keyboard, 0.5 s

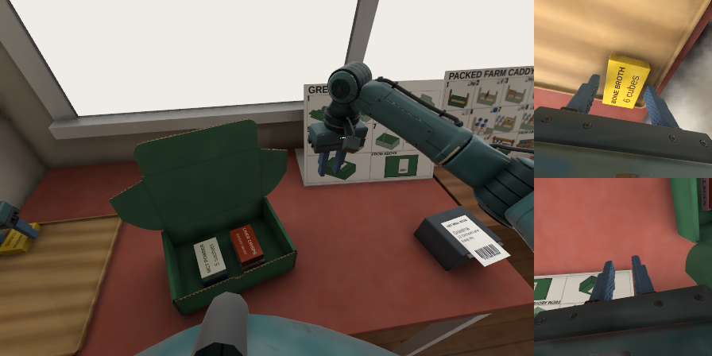R 148 399 439, 0 100 -1, -97 -1 -24, 26. L -627 537 343, -3 99 16, -98 0 -17, 67. Base. Head -8 44. Camera 569, 0 70 72, 100 0 0

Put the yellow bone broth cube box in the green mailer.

L> f6 x40
